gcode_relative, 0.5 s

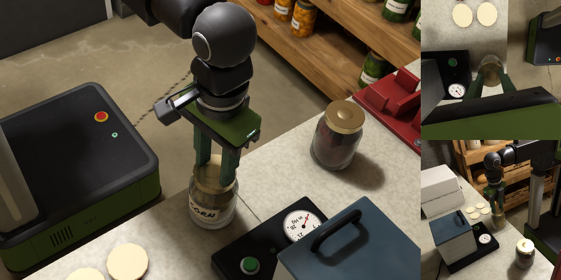R 93 -744 130, 0 0 -100, -18 98 0, 40. Camera -189 -1098 759, 38 50 -78, 82 -57 3

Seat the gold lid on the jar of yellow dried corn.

G91 G1 X-0.4 Y0.0 Z-1.8 A0.0 B0.1 C-1.5 S40.1
